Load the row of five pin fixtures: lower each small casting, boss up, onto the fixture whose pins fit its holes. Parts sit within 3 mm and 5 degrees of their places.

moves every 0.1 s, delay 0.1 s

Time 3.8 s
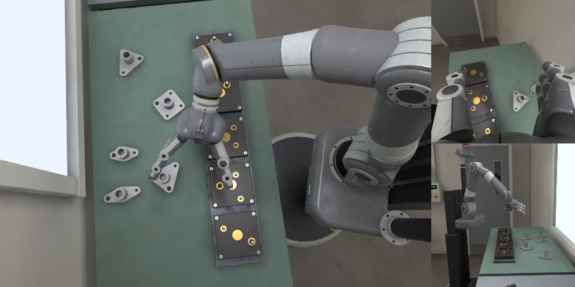C578 R485700275481557420402497521152t500408676i530590678m500590678r470590678e570600301

hold
Ri500503499r500503499
Ri500513494r500513494
Ri500520490r500520490
Ri500528482r500528482
Ri500522485r500522485
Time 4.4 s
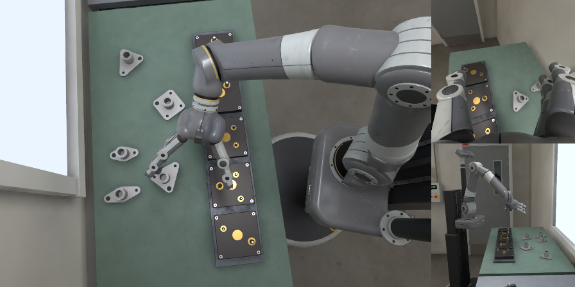C578 R485700275481557420402497521152t500408676i530605672m500590678r470605672e570600301

Ri500515489r500515489
Ri500508494r500508494
hold
Rt500501500m500499500
R498503500500501500500t500509500m500491500
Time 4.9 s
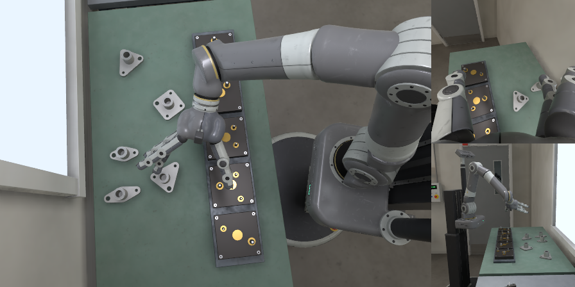C578 R485700275481557420402497521152t500407676i530624658m500590678r470624658e570600301

R495508501500504500500t500512500m500488500
R490515502501507499500t500511500m500489500
R486522503501509499500t500509499m500490499
R482529504501512500500t500508499m500489499
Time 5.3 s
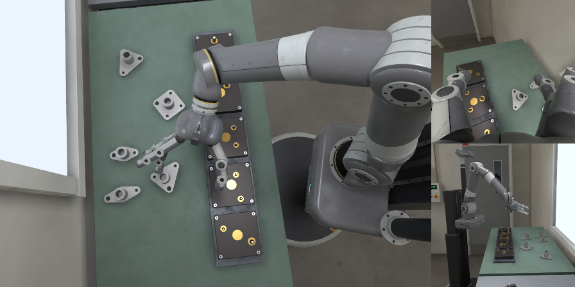C578 R482705276476557422404498527135t500419676i530623658m500577679r470623658e568600301

R478536505501516499500t500507500m500489500
R476539505502517499500t500507500m500488500
R475541505502518499500t500507500m500488500
R475542505502518499500t500508500m500488500
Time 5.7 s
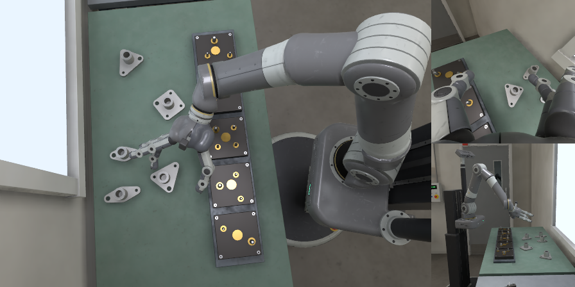C578 R472721278461559429412499548113t500427676i530623658m500564678r470623658e560604305

R475542505502517499500t500508500m500495500
R478540504502516499500t500508500m500495500
R483537503502513499500t500509500m500496500
R490531503501509500500t500509500
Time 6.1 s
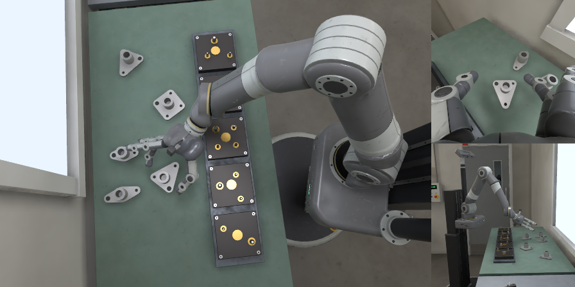C578 R461739280447561441426501567096t500436676i530623658m500555678r470623658e548611309

R494524502501505500500t500502500m500499500
R497516501t500506500i500499500m500485499r500499500
R499510500t500501500i500501499m500499500r500501499
R500506500t500504499i500502498r500502498
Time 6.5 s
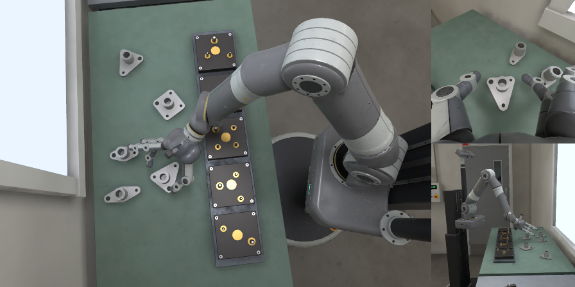C578 R459748281444561444430501571082t500441676i530621660m500547678r470621660e541617311

R500503500t500503499
Rt500503500i500505496r500505496
Rt500502500
Ri500503497m500501500r500503497
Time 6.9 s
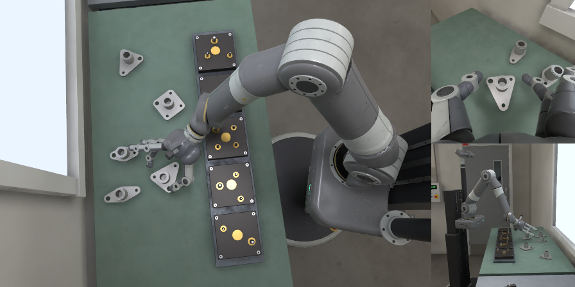C578 R459749281444562445430500572083t500445676i530623658m500551678r470623658e540618312

Ri500501499r500501499
Rm500499500
R500504500t500509500m500491500
R501509500t500512500m500488500
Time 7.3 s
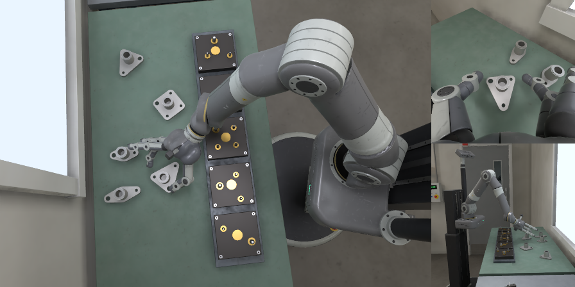C578 R459750281444562445430500572082t500445676i530625656m500551678r470625656e540618312

R501515500500501500500t500512500m500488500
R500519500t500512500m500488500
R500518500t500512500m500488500
R500514500t500512500m500488500
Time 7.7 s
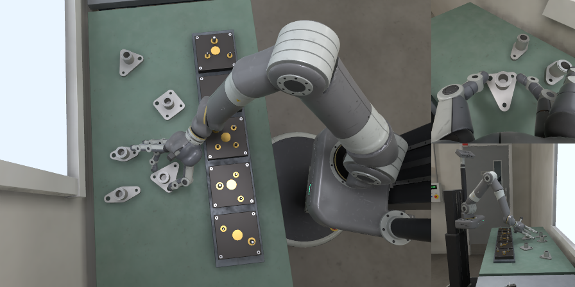C578 R459757281443562445431500572055t500459676i530625657m500537678r470625657e536622314

R500508501t500512500m500488500
R500504500t500512500m500490500
Rt500503500m500499500
Rt500504498i500497502m500491496r500497502
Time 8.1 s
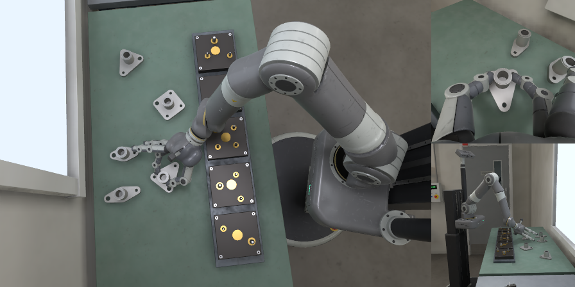C578 R459760281443561445431500572033t500470676i530625657m500527679r470625657e533625315

Rt500511495i500493506m500478491r500493506
Rt500519493i500493506m500467486r500493506
Rt500519493i500492506m500470487r500492506
Rt500520493i500492506m500469487r500492506
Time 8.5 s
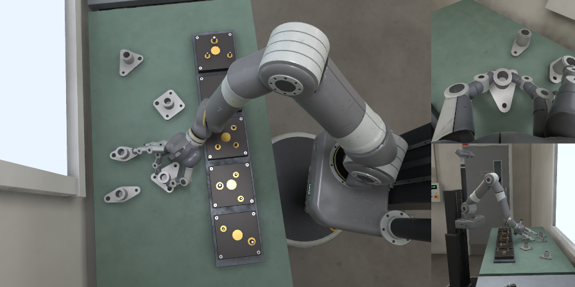C578 R459760281443562445431500572031t500471675i530619662m500525677r470619662e533625315

Ri500492506r500492506
Ri500492505r500492505e498500495
Ri500492505r500492505e495499486
Ri500492505r500492505e493499480
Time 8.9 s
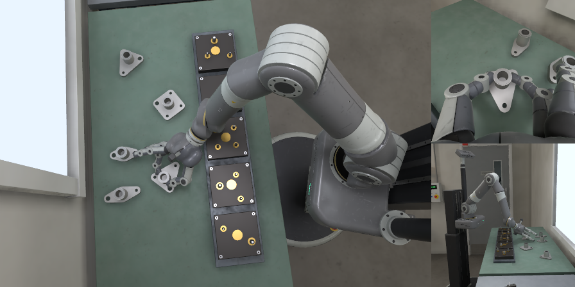C578 R459760281443562445431500572030t500471675i530609669m500525677r470609669e533625314

Ri500492505r500492505e492500477
Ri500492505r500492505e492500477
Re492501477
Re493502477
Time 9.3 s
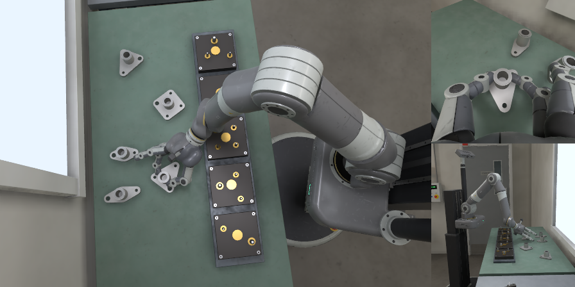C578 R459760281443562445431500572030t500471675i530600674m500525677r470600674e529625305

Re493503477
Re493503477
Re493504477
Re494505477
